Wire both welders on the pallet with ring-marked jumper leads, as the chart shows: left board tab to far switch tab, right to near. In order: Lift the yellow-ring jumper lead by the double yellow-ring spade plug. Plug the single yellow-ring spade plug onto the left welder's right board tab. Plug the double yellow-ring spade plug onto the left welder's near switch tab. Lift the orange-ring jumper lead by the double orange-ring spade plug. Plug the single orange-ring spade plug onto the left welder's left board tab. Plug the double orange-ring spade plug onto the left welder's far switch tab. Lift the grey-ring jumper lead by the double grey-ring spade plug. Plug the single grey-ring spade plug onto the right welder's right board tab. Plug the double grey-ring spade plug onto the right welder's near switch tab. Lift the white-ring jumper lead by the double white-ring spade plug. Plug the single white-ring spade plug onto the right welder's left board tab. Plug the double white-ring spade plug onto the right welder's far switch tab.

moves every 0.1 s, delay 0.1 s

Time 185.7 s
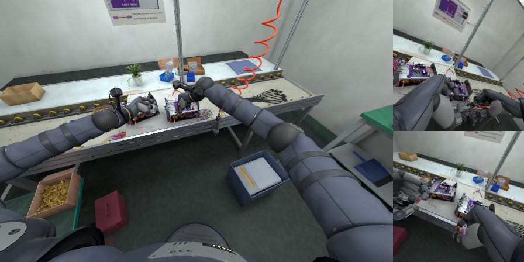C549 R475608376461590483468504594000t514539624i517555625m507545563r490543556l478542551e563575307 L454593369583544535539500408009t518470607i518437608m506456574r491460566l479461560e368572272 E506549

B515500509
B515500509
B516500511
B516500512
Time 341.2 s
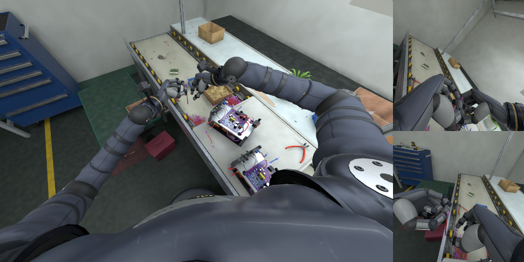C560 R495606359457589485467500595009t515530625i516565626m506544574r490540566l478539560e599573315 L488593358593517532533500406000t518463607i519446608m507455565r490459558l478459553e405615261 E487560

B501500478
R502500501 B501500465
L503498497 B500500454
B500500445
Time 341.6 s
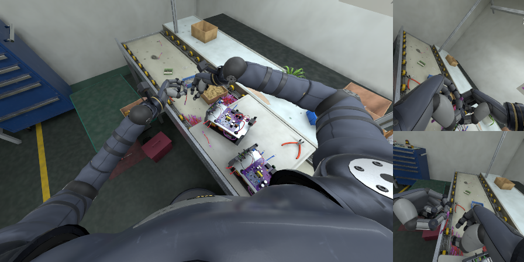C560 R495606359457589484467501595009t515530625i516565626m506544574r490540566l478539560e600573313 L488594357593517532533500406000t518463607i519446608m507455565r490459558l478459553e406614259 E487560

R501500500 L502500500 B500500437
R500501501500501500500 B500500431
R501500500 B500500426
B500500424
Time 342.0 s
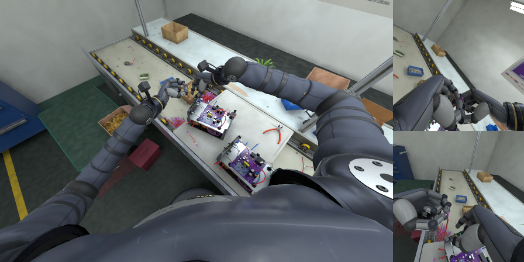C560 R495606359457589485468501595009t515530625i516565626m506544574r490540566l478539560e599573313 L489594357593517532533500406000t518463607i519446608m507455565r490459558l478459553e406615259 E487560

L501499499 B500500424
B500500426
B500500430
B500500436
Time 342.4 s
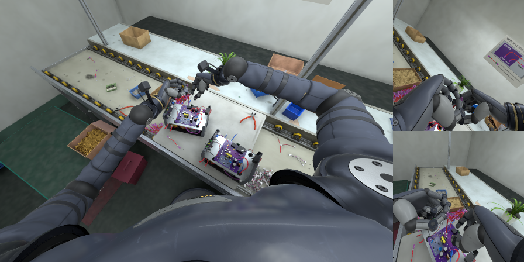C560 R496606359457589485468500595009t515530625i516565626m506544574r490540566l478539560e599573313 L489594358593517532533500406000t518463607i519446608m507455565r490459558l478459553e406615260 E487560

B500500443
R499500499 B500500452
B500500463
R498500500 L498500500 B500500474
